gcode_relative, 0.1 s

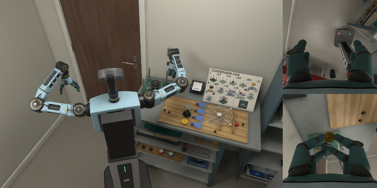R 435 -519 231, -7 4 -100, -79 61 7, 19, tips 18 -18 130, 19 17 130, -19 5 127, -19 -6 127. L 338 320 314, 0 0 -100, 0 -100 0, 112, tips 19 66 131, 19 -66 131, -19 -66 131, -19 66 131. Base. Camera -1023 -24 1457, 72 -11 -69, -18 -98 -4

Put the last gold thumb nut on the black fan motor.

T1 G91 G1 X0.0 Y0.0 Z0.0 A0.0 B0.0 C0.0 S4.4
T2 G91 G1 X0.2 Y0.3 Z-0.1
M100 (base) 13.4 22.8 0.0
